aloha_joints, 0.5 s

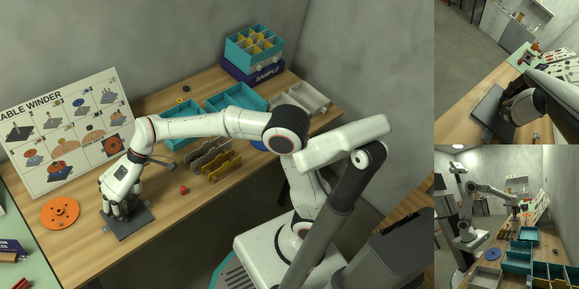R joints -41 20 101 30 64 -111, 384 474 814, -5 2 -100, -32 95 4, 11, tips 20 49 176, 34 82 178, 8 82 177, -14 61 79, -31 59 72. Torso joints 334. Base. Camera -264 582 1913, 54 -35 -77, -47 -88 7
[-0.717, 0.341, 1.765, 0.519, 1.116, -1.934, 0.08, 0.020, 0.049, 0.176, 0.034, 0.082, 0.178, 0.008, 0.082, 0.177, -0.014, 0.061, 0.079, -0.031, 0.059, 0.072, 0.334, 0.000, 0.000, 0.000]

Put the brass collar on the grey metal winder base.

[-0.717, 0.342, 1.766, 0.522, 1.115, -1.936, 0.12, 0.020, 0.046, 0.177, 0.035, 0.086, 0.179, 0.008, 0.085, 0.178, -0.015, 0.060, 0.079, -0.030, 0.059, 0.072, 0.334, 0.000, 0.000, 0.000]
